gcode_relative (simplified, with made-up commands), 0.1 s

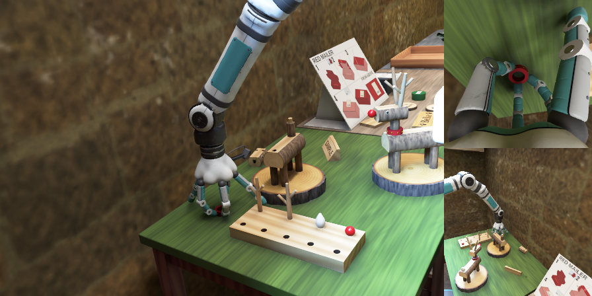R 666 137 15, 0 0 -100, -32 95 0, 33, tips 0 -23 147, 102 -33 138, 15 21 146, -14 20 147, -98 -32 141. Base. Camera 33 832 544, 61 -70 -36, -78 -61 -13

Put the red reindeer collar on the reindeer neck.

G91 G1 X-0.6 Y-0.4 Z2.6 A0.0 B0.0 C0.0 S17.7
M100 (index) -2.4 0.8 1.7
